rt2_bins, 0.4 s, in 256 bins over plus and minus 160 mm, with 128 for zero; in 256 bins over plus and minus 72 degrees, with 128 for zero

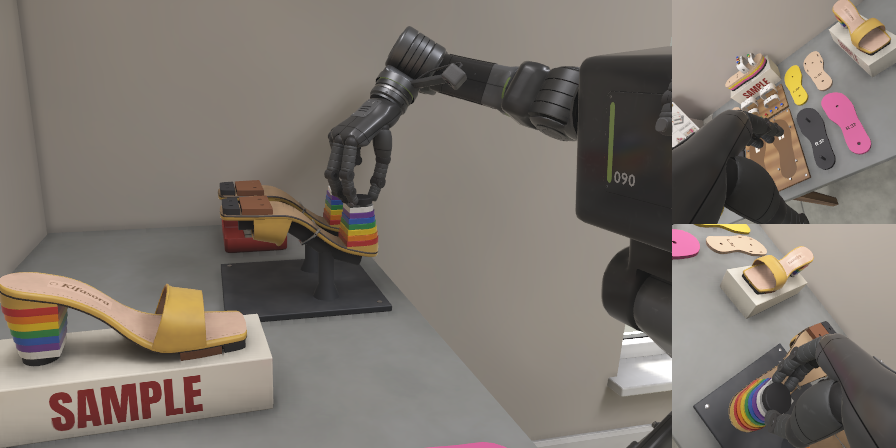R 403 -217 166, 2 1 -100, 96 27 2, 28, tips 15 25 124, 24 68 126, 6 68 126, -10 42 57, -22 42 52. L 325 264 315, 0 0 -100, -100 0 0, 96, tips 15 12 123, 21 -106 124, 4 -106 125, -13 -107 122, -28 -104 102. Base. Camera 708 534 343, -32 -91 -27, -94 33 1

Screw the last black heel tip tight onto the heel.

0 129 128 128 128 128 49 221 128 128 128 128 127 128 128 128 128 127 129 127 128 128 128 128 128 128 128 128 128 0 128 128 128 128 128 128 128 128 128 128 128 128 128 128 128 128 128 128
